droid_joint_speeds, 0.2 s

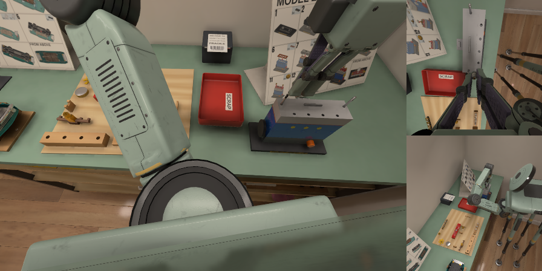R joints -24 120 51 116 44 106 -12, 420 -228 232, 0 1 -100, -99 14 0, 8. Torso joints 557. Base. Head -8 61. Camera 220 -10 449, 48 -7 -88, -15 -99 0

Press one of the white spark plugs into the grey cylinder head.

[0.25, -0.20, 0.09, 0.25, 0.17, -0.11, -0.18, 1.00, 0.008, 0.000, 0.000, 0.00, 0.00, 0.00]
